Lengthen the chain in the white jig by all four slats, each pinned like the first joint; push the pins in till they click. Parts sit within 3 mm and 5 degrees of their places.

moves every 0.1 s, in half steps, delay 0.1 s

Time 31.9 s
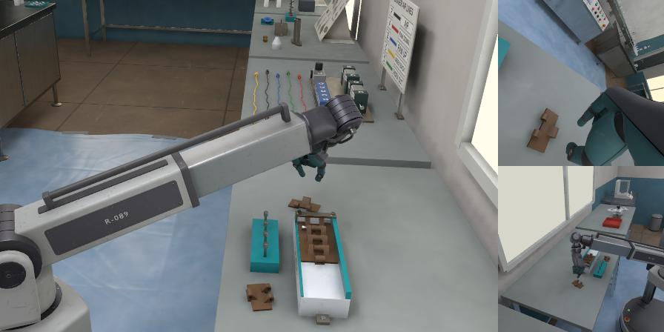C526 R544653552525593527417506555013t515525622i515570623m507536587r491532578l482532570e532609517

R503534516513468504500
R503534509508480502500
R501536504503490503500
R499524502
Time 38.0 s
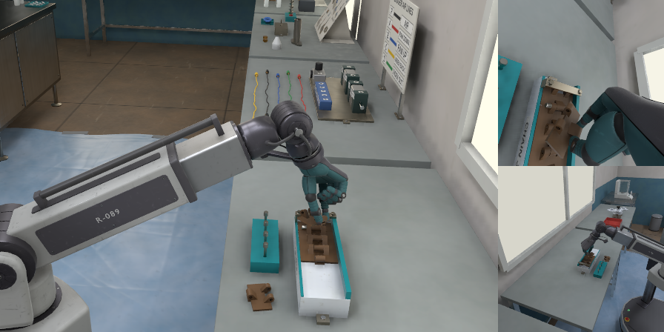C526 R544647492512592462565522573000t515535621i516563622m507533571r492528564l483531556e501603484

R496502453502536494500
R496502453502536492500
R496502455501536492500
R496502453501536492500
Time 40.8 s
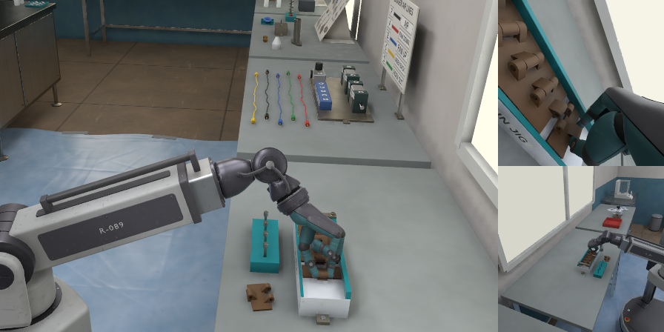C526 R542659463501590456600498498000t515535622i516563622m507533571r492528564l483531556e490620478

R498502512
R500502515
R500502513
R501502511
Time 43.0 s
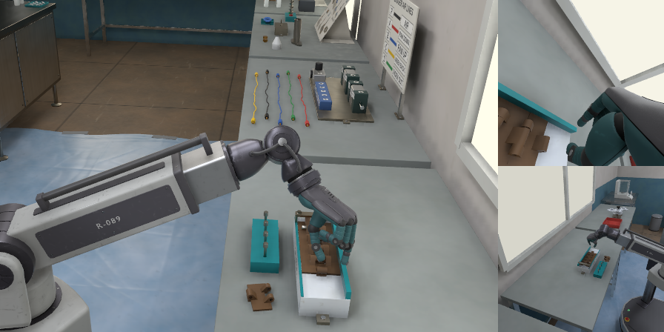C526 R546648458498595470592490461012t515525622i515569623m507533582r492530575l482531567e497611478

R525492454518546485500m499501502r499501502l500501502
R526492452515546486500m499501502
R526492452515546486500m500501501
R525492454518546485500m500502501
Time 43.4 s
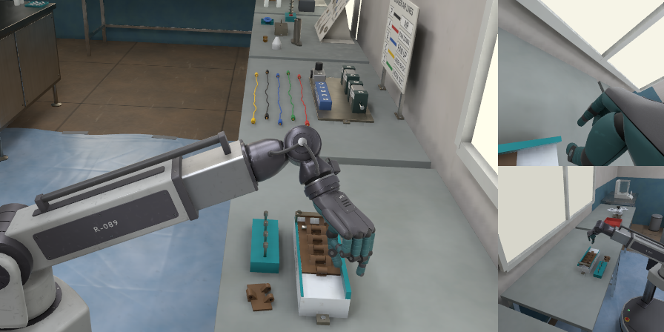C526 R552645448501599484571488431013t515525622i515570623m506535585r491531578l482532570e506608471

R525494454518546485500
R525494454517546487500m500501501
R525494455515544486500
R520494462512536487500
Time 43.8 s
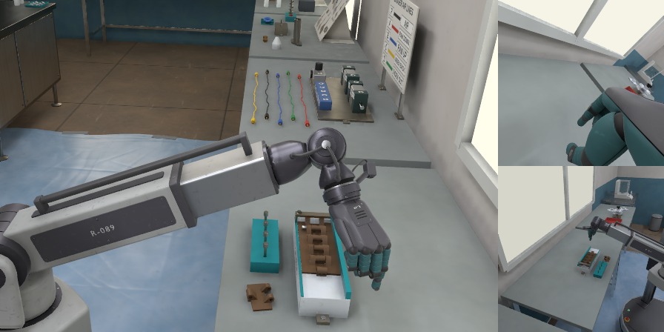C526 R558643438508600496541493409014t515525622i515570623m506536586r491531578l482532570e515604464

R516494469511530491500
R511496480508522494500
R508500488504514495500
R504502495
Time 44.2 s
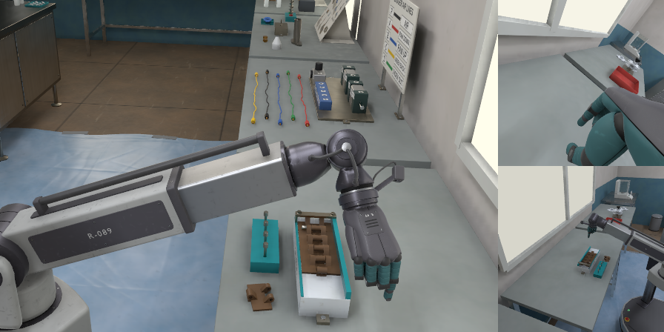C526 R562642431515599502519499402014t515525622i515570623m506536587r491531578l482532570e522602458

hold
R499502502500500500500
hold
hold
B500507500
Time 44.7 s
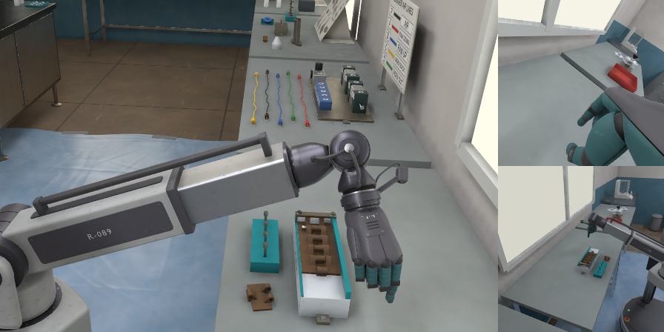C526 R562642430517599503516500401014t515525622i515570623m506536587r491531578l482532570e522602457

B500518500
B499531500
B499542500
R497500501 B499551500
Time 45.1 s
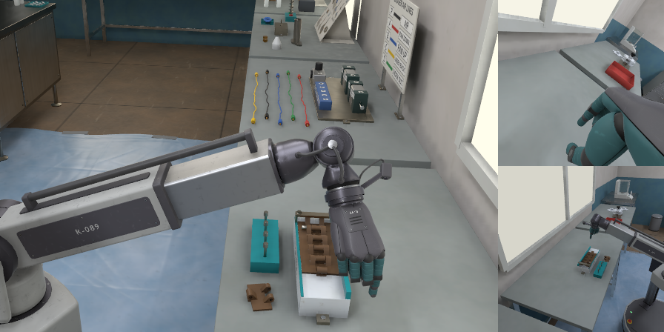C526 R554642435517599503516500401014t515525622i515570623m506536587r491531578l482532570e516602461

B499557500
B499561501
B499563501
B499561500
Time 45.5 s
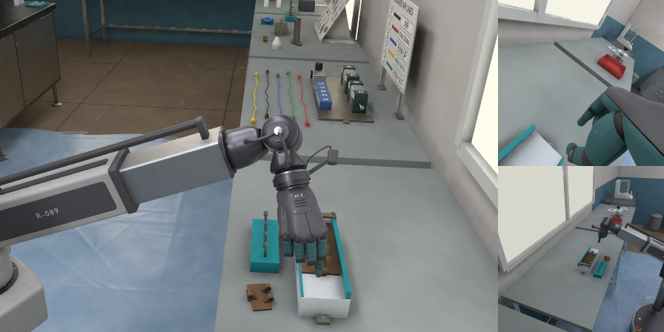C526 R532642448517599503516500401014t515525622i515570623m506536587r491531578l482532570e494602473

B499555500
B499548500
B499539500
B499528500
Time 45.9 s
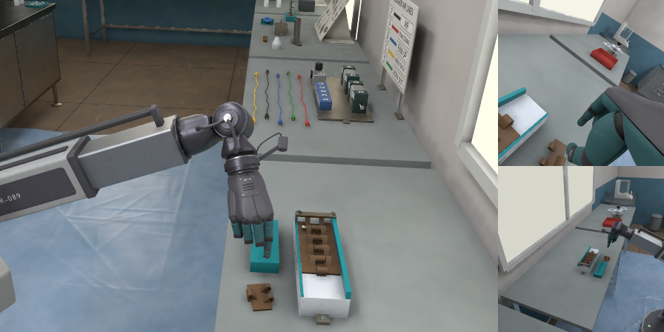C526 R511641459517599503516500401014t515525622i515570623m506536587r491531578l482532570e473602485

B499515500
hold
hold
hold
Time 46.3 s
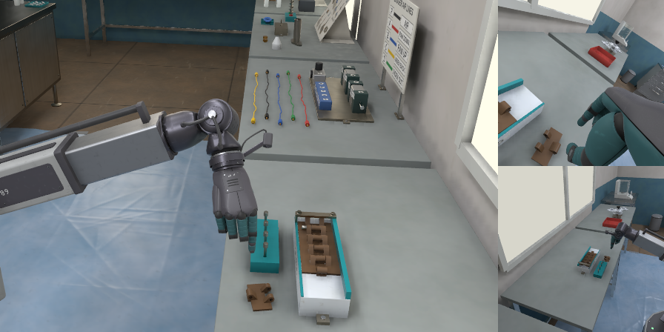C526 R506642461517599503516500401014t515525622i515570623m506536587r491531578l482532570e466602488

hold
R500514500
R503528499
R503544497
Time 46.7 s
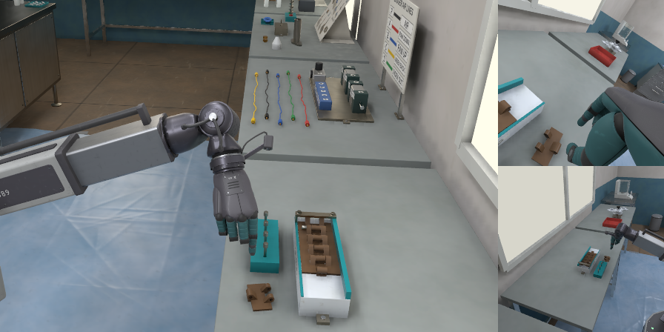C526 R506643461517599503516500401014t515525622i515570623m506536587r491531578l482532570e466603488

R503554497
R501558496
R501556496
R501546496
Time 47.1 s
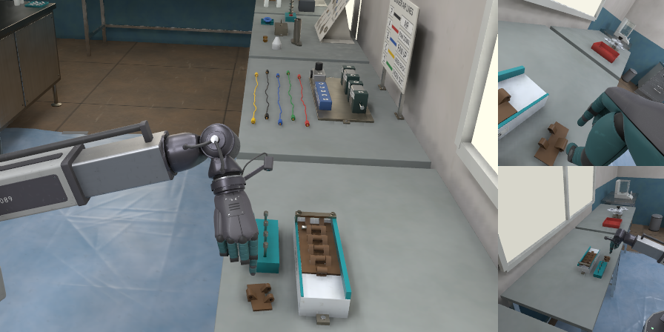C526 R507655460517599503516500401014t515525622i515570623m506536587r491531578l482532570e466612487

R503532499
R500516500
hold
hold
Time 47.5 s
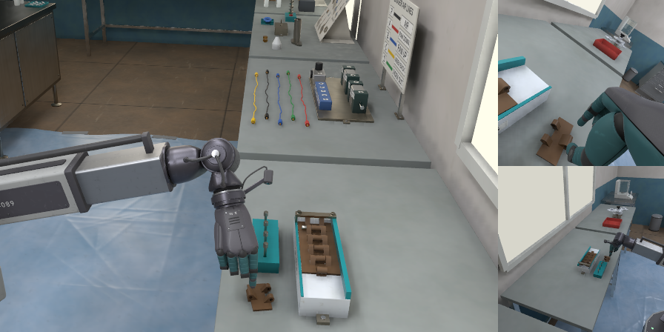C526 R507660460517599503516500401014t515525622i515570623m506536587r491531578l482532570e466618487

hold
R502514501
R502528501
R499534502500502500500
R499534502
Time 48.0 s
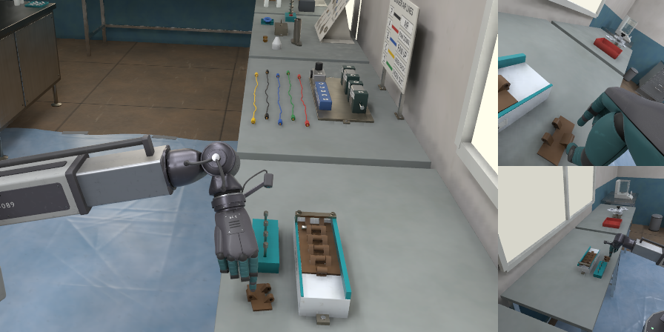C526 R507663459517599503516500401014t515525622i515570623m506536587r491531578l482532570e466620487

R500532500
R500526500t501502500i500499500
R499516502t500505500i500496500
R499508502t500505500
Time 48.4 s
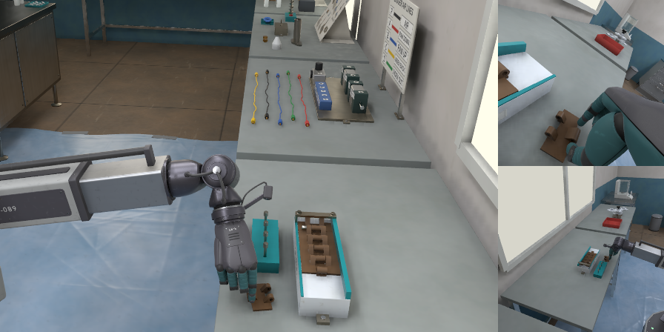C526 R507669459517599503515500401013t515525622i515570623m506536587r491531578l482532570e466625487

Rt500504500i500496500
Rt500504500i500495499
Rt500504500i501495499
Rt500504500i500498500
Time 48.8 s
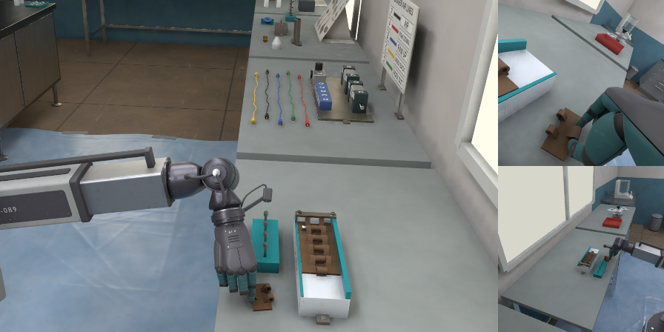C526 R507670459517599503515500401005t515531622i515565623m506536587r491531578l482532570e466626487

Rt500502499i500502500
Rt501508497i501495499m500499497r500499497l501500499
Rt501513495i502487497m500498496r501499496l501499496
Rt501513495i502485496m500498496r501499496l502499496
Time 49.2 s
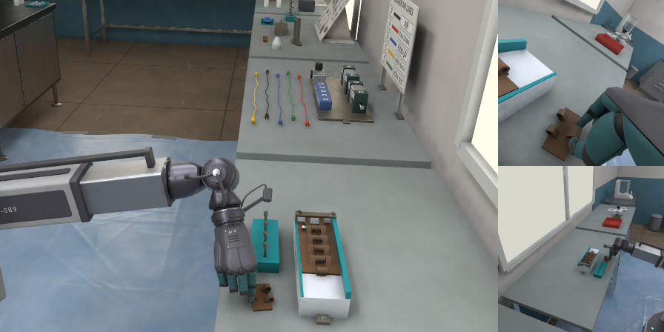C526 R507670459517599503515500401002t515533621i516565623m506536586r491531578l482532570e466626487

Rt501513495m500498496r500499496l502500496
Rt502513495m500498496r500499496l502500496
Rm500499496r500499496l501499496
Rm500499496r500499496l501499496
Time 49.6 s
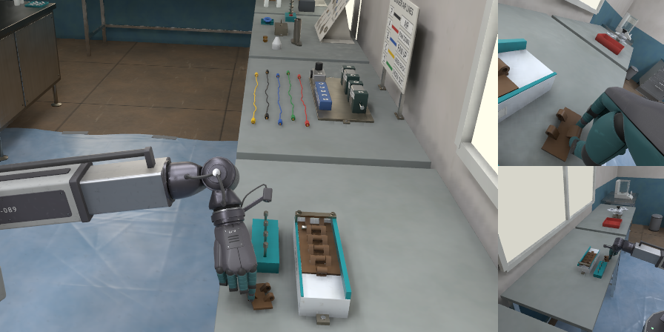C526 R507670459517599503515500401000t515534621i516562622m506534581r492530573l483531564e466626487

R502500501m500499496r500499496l500499496
R502486501m500499496r500499496
R500468500500498500500m500499496r500499496l500500498
R504460499500488500500m500499496r500500496l500501498
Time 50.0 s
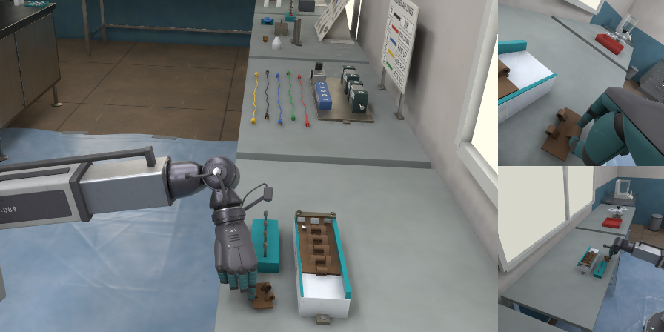C526 R507669459517599503515500401000t515534621i516562622m507532576r492528569l483530559e466625487

R512460495500476500500
R516464495502470501500m500500497r500500497
R519464493502466501500
R521466494501464498500
